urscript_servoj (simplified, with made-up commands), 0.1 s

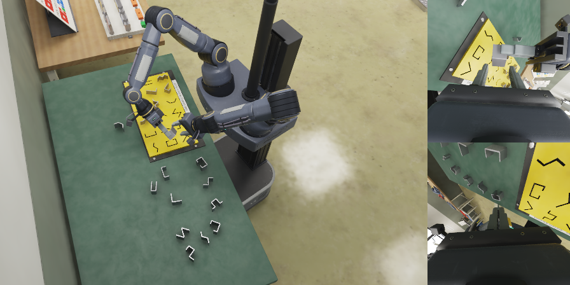R joints -7 43 3 92 25 62 2, 442 -1 153, -30 64 -71, -19 -76 -62, 2. L joints 17 25 35 130 21 6 14, 395 13 168, 30 -64 -71, 30 -64 71, 46. Torso joints 579. Base. Camera 871 778 1457, -36 -41 -84, -80 60 6
right: servoj([-0.1175, 0.7588, 0.0498, 1.6054, 0.4374, 1.0783, 0.0311])
right: rq_move(250)
left: servoj([0.2899, 0.4367, 0.6103, 2.2697, 0.3738, 0.1134, 0.2452])
left: rq_move(148)
set_torso([0.579])
set_base([0.000, 0.000, 0.0000])

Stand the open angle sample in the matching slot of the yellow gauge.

right: rq_move(255)
left: servoj([0.3870, 0.3426, 0.6767, 2.2869, 0.3956, 0.2020, 0.2286])
set_base([0.000, 0.000, -0.0001])
